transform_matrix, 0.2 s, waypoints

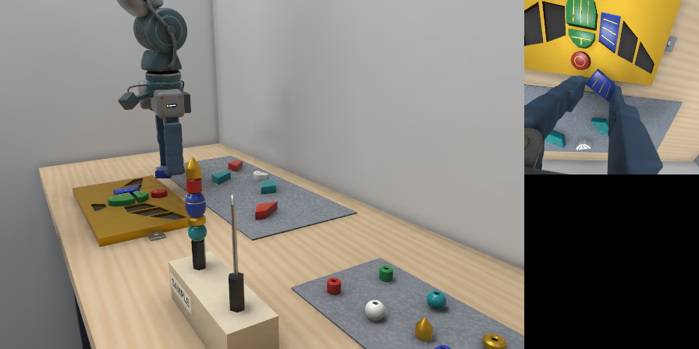R 560 -31 53, 3 7 -100, 41 91 7, 42. Base. Camera 84 -739 269, 69 67 -28, 69 -73 -2
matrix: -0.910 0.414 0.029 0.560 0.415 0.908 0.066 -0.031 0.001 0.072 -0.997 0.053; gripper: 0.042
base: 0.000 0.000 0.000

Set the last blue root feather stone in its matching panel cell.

matrix: -0.618 0.784 0.051 0.512 0.786 0.617 0.038 -0.068 -0.002 0.063 -0.998 0.054; gripper: 0.036
